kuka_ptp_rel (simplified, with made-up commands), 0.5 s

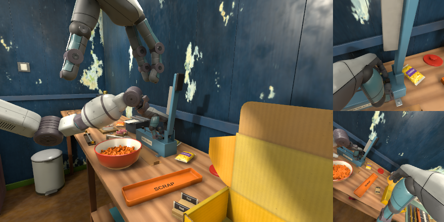R joints 112 78 -42 130 82 -95 47, 577 -352 359, 0 0 -100, 100 0 0, 119, tips 21 -14 152, 30 130 154, 6 130 155. L joints 86 13 -39 84 30 -79 50, 917 -35 68, 0 -35 -94, -100 -7 3, 10, tips 24 -37 133, 26 -80 135, 9 -54 92. Torso joints 309. Base. Camera 472 -652 345, 58 79 -18, 81 -59 2

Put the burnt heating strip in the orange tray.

L: PTP_REL {A1 -0.11, A2 0.04, A3 0.00, A4 0.03, A5 -0.03, A6 0.09, A7 -0.01}
L: GRIP(2.6)
L: SET_thumb({thumb_x 0.0, thumb_y -5.0, thumb_z 0.0})
L: SET_index({index_x 0.5, index_y 5.1, index_z 0.0})
